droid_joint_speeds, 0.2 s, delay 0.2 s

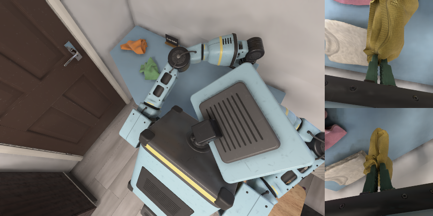R joints 133 22 -78 123 72 -86 105, 458 17 1006, 51 31 -80, -3 94 34, 6. L joints 146 8 -100 65 113 -93 58, 580 25 1006, 1 -1 -100, -3 100 -1, 7. Torso joints 323. Base. Camera 7 -7 1746, 24 31 -92, 61 -78 -10

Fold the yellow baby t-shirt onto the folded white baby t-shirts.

[0.01, -0.38, -0.01, -0.29, -0.05, 0.02, -0.05, 0.95, 0.03, 0.44, 0.01, 0.38, -0.08, -0.02, 0.10, 0.96, -0.001, 0.001, -0.060, -0.16]
